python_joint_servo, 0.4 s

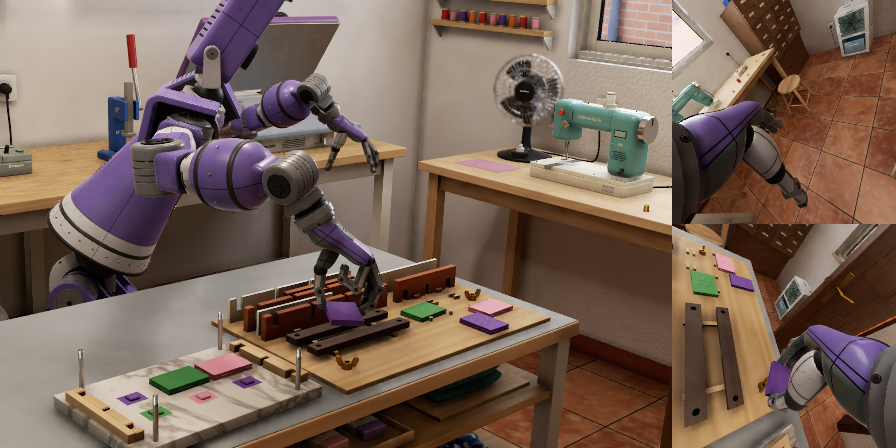R joints 108 98 -71 64 102 -65 -32, 378 -696 117, -7 -7 -100, 99 -9 -6, 49, tips 15 12 124, 24 73 125, 7 78 125, -10 42 56. L joints 58 70 -8 131 63 -89 41, 455 302 121, 0 0 -100, -100 0 0, 96, tips 15 12 123, 21 -106 124, 4 -106 125, -13 -107 122. Torso joints 361. Base. Camera 267 -2145 654, 6 96 -27, 100 -5 4
right.servo_j([1.889, 1.711, -1.235, 1.121, 1.783, -1.142, -0.566])
right.gripper.move(0.049)
right.move_thumb(0.015, 0.012, 0.124)
right.move_index(0.024, 0.073, 0.125)
right.move_middle(0.007, 0.078, 0.125)
right.move_ring(-0.010, 0.042, 0.056)
left.servo_j([1.014, 1.227, -0.144, 2.286, 1.102, -1.558, 0.713])
left.gripper.move(0.096)
left.move_thumb(0.015, 0.012, 0.123)
left.move_index(0.021, -0.106, 0.124)
left.move_middle(0.004, -0.106, 0.125)
left.move_ring(-0.013, -0.107, 0.122)
torso.move(0.361)
base.move(0.000, 0.000, 0.000)

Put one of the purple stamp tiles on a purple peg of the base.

right.servo_j([1.818, 1.813, -1.154, 1.173, 1.514, -1.192, -0.046])
right.gripper.move(0.034)
right.move_thumb(0.016, 0.027, 0.122)
right.move_index(0.023, 0.063, 0.124)
right.move_middle(0.006, 0.071, 0.123)
left.servo_j([1.013, 1.226, -0.145, 2.285, 1.100, -1.558, 0.713])
